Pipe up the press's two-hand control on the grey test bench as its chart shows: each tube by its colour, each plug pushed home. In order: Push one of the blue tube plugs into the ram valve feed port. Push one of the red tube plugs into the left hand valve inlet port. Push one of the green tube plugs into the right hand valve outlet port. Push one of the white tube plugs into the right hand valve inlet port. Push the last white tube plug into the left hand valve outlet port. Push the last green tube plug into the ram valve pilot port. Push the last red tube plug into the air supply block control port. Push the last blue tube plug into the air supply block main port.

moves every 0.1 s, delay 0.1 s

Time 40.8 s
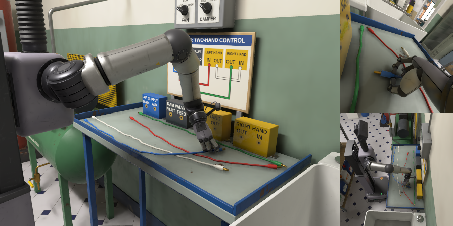C516 R539594468536593499497500400007t512522591i523546592m505537554r492535549e504503442

Rt502503500i495508500m500500505
Rt502503500i495503500m500500505r500500504
Ri496500500
hold
hold
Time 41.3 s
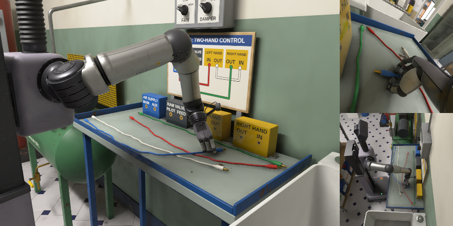C516 R539594468536593499498500400010t514523591i516555592m505537562r492534555e504503442

R500497500500493499500
R500495500500487499500
R501494500500481498500
R500495499500477498500
R500496499500475497500
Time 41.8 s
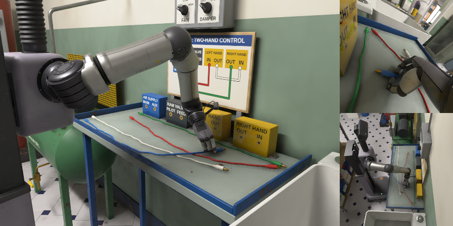C516 R540593468537593504511500401010t514523591i515555592m505537562r492534555e504500440

R500498499500475497500
R501500499500475498500
R501501500501477498500
R500503500501480498500
R500505500501485499500
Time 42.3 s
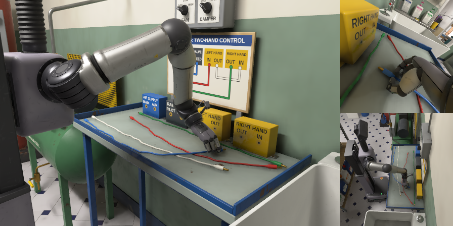C516 R541593468536592518546500411010t514523591i515555592m505537562r492534555e503496435

R499505500
R499505500500495500500
hold
hold
hold
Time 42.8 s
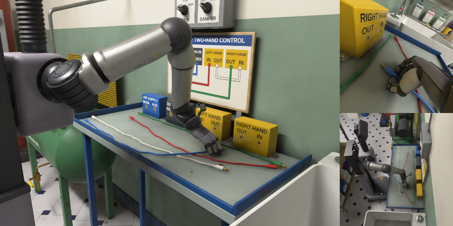C516 R540594468534591522553500415010t515523591i515555592m505537562r492534555e504496435

Rt500504500i500495500
Rt500505500
Ri500495500
Ri501495500
Ri501495500
